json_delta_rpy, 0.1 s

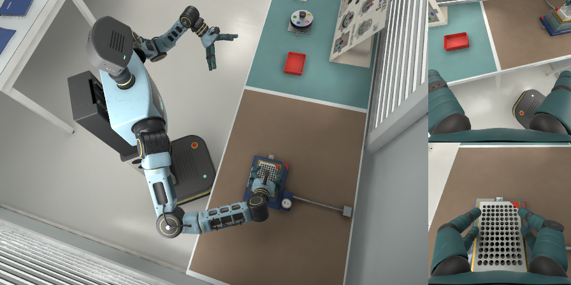R 430 -406 99, 44 61 -67, 81 -58 0, 59, tips 19 -38 131, 19 38 131, -19 45 131, -19 -45 131. L 455 151 201, 47 -57 -68, -77 -64 1, 112, tips 19 95 113, 19 -95 113, -19 -92 115, -19 93 114. Base. Camera 263 -648 1218, 1 38 -93, 94 -32 -12

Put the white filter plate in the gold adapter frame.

{"right": {"grip": 0.58, "thumb": {"thumb_x": 0.0, "thumb_y": -7.1, "thumb_z": -0.3}, "index": {"index_x": 0.0, "index_y": 7.1, "index_z": -0.3}, "middle": {"middle_x": 0.0, "middle_y": 5.5, "middle_z": 4.0}, "ring": {"ring_x": 0.0, "ring_y": -5.9, "ring_z": 4.0}}}
